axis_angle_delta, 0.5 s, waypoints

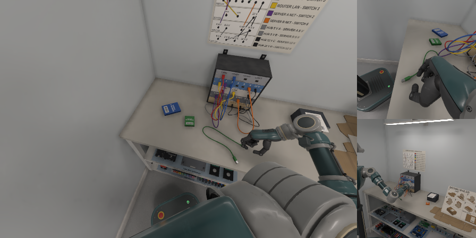R 191 -409 77, -28 38 -88, 82 57 -1, 10, tips 17 29 106, 17 65 107, 6 43 74, -10 41 66, -22 39 60. Base. Camera 117 -33 632, 54 -21 -82, -37 -93 0

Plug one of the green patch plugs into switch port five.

position: 1.8 3.2 -2.3; rotation: 0.04 0.08 1.00 33.3; gripper: 1.0; thumb: 0.0 -0.1 0.0; index: 0.0 0.0 0.0; middle: 0.0 0.0 0.0; ring: 0.0 0.0 0.0; little: 0.1 0.0 0.0
base: 0.0 0.0 0.0
